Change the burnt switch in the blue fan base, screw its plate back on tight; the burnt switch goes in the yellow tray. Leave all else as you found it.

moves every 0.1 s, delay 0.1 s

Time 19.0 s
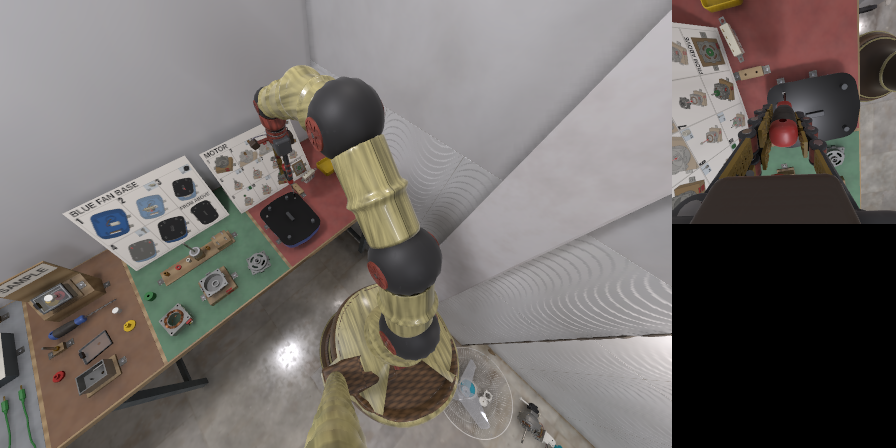C560 R454663403500600500542500409030e505549321

R502498501500539500500
hold
hold
R502498499500500500500
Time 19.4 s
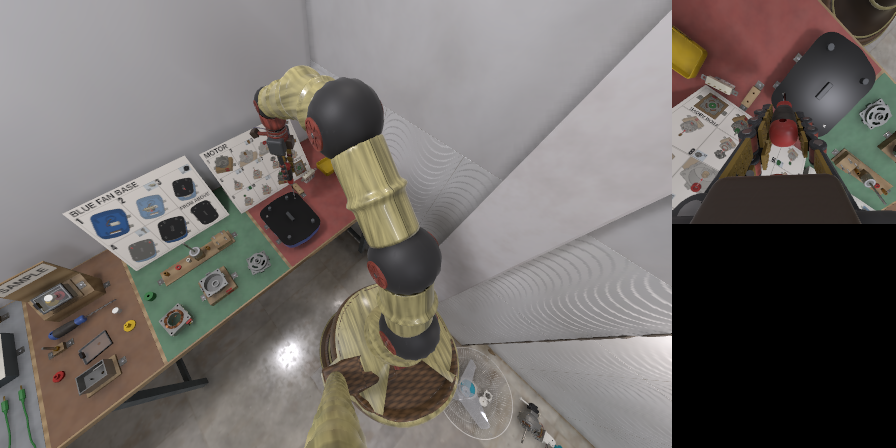C560 R454663404500600500487500401030e505550322

hold
R501498499
R499499499
R498501499
R499504500
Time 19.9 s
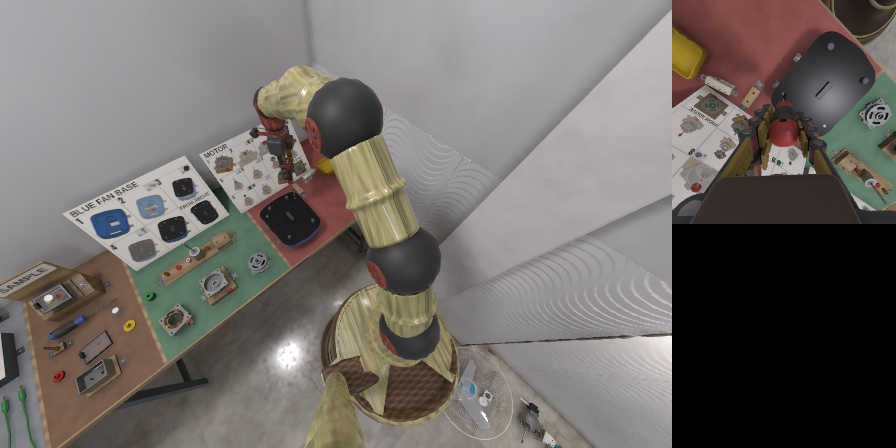C560 R453664404500600500487500401030e505550322

R500506500500496500500
R501504498500476501500
R502503496500453500500
R503501496500439500500
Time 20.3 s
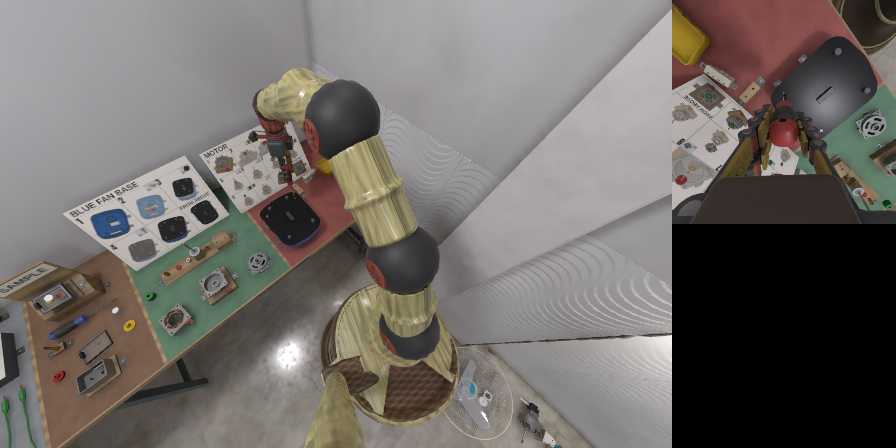C560 R453665404500600500508500400030e504551323

R503500496500436500500
R504500497500436500500
R504500497500437500500
R504500497500436500500
